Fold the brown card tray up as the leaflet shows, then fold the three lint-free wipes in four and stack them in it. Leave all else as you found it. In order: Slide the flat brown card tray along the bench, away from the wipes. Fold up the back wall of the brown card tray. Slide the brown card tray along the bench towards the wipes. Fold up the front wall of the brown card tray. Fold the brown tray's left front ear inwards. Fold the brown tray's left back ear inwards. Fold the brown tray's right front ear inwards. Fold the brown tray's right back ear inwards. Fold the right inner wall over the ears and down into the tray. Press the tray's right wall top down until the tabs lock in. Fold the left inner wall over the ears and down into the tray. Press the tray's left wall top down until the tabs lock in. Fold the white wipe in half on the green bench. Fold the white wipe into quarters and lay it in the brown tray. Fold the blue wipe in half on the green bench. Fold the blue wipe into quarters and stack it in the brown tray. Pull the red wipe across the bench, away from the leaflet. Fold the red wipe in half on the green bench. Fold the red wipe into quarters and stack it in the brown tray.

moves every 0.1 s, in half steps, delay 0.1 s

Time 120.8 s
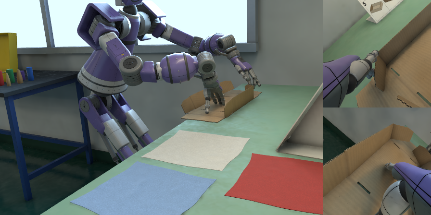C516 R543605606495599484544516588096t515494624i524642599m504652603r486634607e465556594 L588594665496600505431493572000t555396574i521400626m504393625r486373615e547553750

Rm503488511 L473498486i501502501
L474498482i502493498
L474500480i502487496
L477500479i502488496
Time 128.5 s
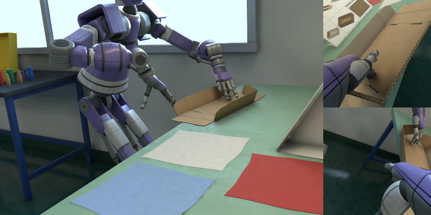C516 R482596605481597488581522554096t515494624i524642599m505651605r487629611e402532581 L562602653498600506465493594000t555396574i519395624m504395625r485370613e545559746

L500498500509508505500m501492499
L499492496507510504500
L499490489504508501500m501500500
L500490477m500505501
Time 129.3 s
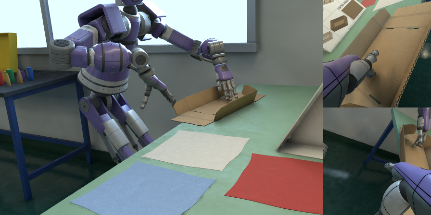C516 R482596604481597488581522554096t515494624i524642599m505651605r487629611e402532581 L562600646497599511472489595000t555396574i519395624m504393625r485370613e547557738

L494504469
L495512482
L494514490
hold
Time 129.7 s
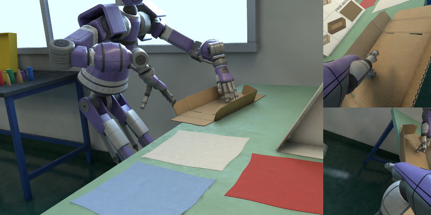C516 R482596604481597488581522554096t515494624i524642599m505651605r487629611e402532581 L561601639497599511472488595000t555396574i519395624m504394625r485370613e546558730

L498504499m501499501
Lm501498501
Lm502497501
L498506499m502495501
L500510500m502495500
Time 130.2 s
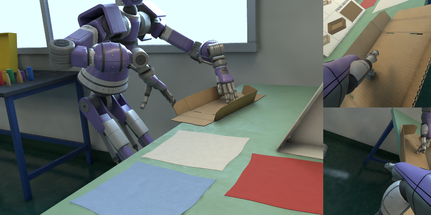C516 R482596604481597488581522554096t515494624i524642599m505651605r487629611e402532581 L561601639497599510472489595000t555396574i519395624m504394626r485370613e546559730

L499514502m502495499
L499516502m501495498
Lm500495497
L498514501m499495498
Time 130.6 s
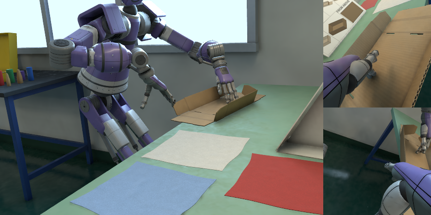C516 R482596605481597488581522554096t515494624i524642599m505651605r487629611e402532581 L561602639498600509472491596000t555396574i519395624m505393625r485370613e546559731

L498514501m498495499
L499514502m498497501
L499514502m498501503
Lm499504503
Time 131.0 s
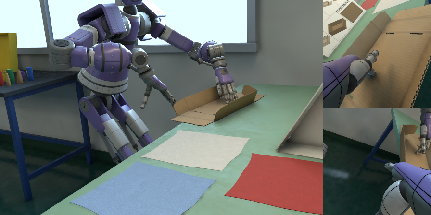C516 R482596604481597488581522554096t515494624i524642599m505651605r487629611e402532581 L560602638498600509472491596000t555396574i519395624m504393623r485370613e545559731

L501516502m500505504
hold
Lm501503503
R501502498 Lm502499502
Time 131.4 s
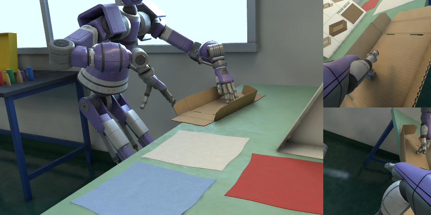C516 R482596604481597488581522554096t515494624i524642599m505651605r487629611e402532581 L561602638498600508472492596000t555396574i519395624m504397626r485370613e545559731

R500506492 L498520506m502496500
R502512486500504500500 Lm502494499
R501516482499506502500 Lm501491497
R504514478498506501500 Lm500490497
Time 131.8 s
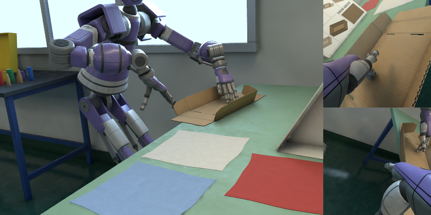C516 R482598603481597488582522552096t515494624i524642599m505651605r487629611e402532581 L561602638499600507472492596000t555396574i519395624m505395626r485370613e545559731

R507508477498504501500 Lm499489497
R510502474499504502500 Lm499489498
R514494473500504500500 L499516502m499494500
R516490473 Lm499502503
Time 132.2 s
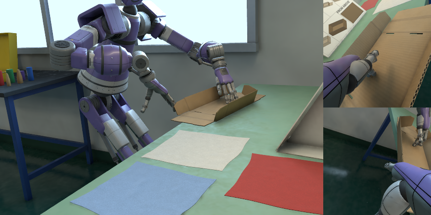C516 R484599597479597488584524549096t515494624i524642599m505651605r487629611e403534581 L560602638498600508472492596000t555396574i519395624m504389623r485370613e545559731

R517488476 L499518502m499506504
R519490476 Lm499506504
R523490477500502500500 Lm500507504
R524490480 Lm501507504
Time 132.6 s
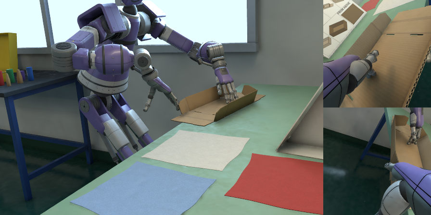C516 R487597593480597488584524549096t515494624i524642599m505651605r488628611e404535581 L560602638499600507472493596000t555396574i519395624m503392625r485370613e545560731

R526490480 Lm501509503
R527490485500502500500 L500522508m502510502
R529490487m498501499 Lm502510501
R530490490500504500500m497502497 Lm502508500
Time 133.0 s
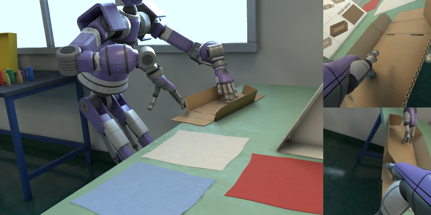C516 R492594590479597489585524548096t515494624i524642599m506650606r487628611e409539580 L561602638499600507472493596000t555396574i519395624m504393626r485370613e545560731

R530492496500504500500m496503496 Lm501508500
R531494500500504500500m496503495 Lm500509500
R532494505498506499500m497503495 Lm499511502
R530496511500506500500m499503497 Lm499511503
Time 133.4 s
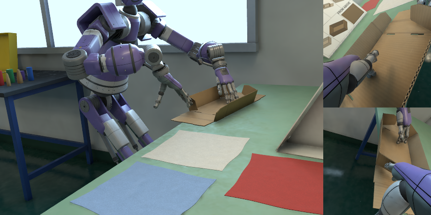C516 R498593589479597489586524546096t515494624i524642599m502651603r487628611e415543580 L561602638499600507472493596000t555396574i519395624m504392623r485370613e545560731

R527496514500506500500m502500501 Lm499508504
R527498516500506500500m505496506 L498520508m499506504
R526500520500506500500m506496506
R523502521500506500500m505496505 Lm500507504
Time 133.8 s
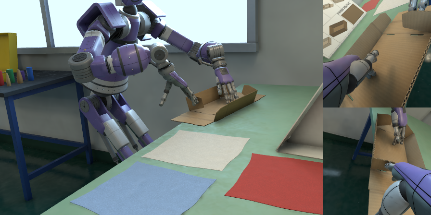C516 R503592592478597490588524542096t515494624i524642600m505650605r487628611e420547581 L561602638499600507472493596000t555396574i519395624m503392625r485370613e545560731

R523502523500506500500i500502498m499500500
R518504524500506500500m497503496 Lm501508503
R515504527500506500500i500502497m497503496 Lm502509502
R513504529500504500500 Lm502509500
